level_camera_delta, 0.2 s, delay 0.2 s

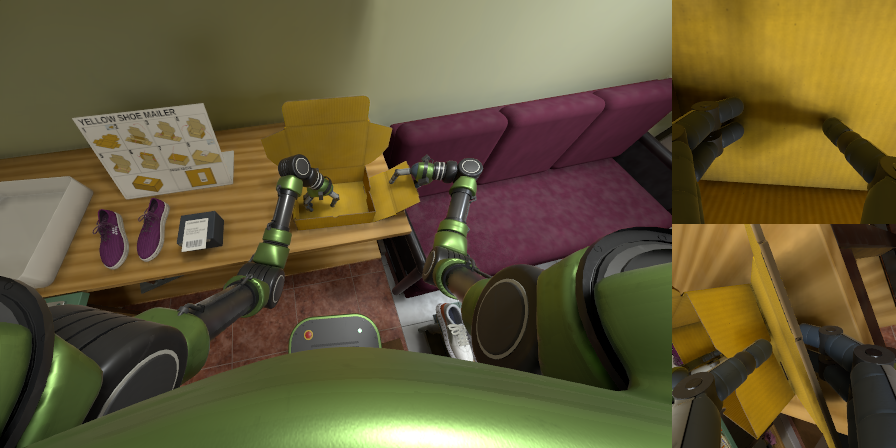R 227 701 529, -64 75 16, 73 66 -19, 19, tips 0 -19 146, 12 18 147, -12 17 146. L -56 756 467, -1 100 0, 99 1 12, 66, tips 0 42 145, 12 -41 147, -12 -42 146. Base. Camera 775, 0 89 45, 100 0 0

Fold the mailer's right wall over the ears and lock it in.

R440437495497485484499t500500500i500499499m500498499 L498512499499500501506t500505501i500498501m500500500 B500500500
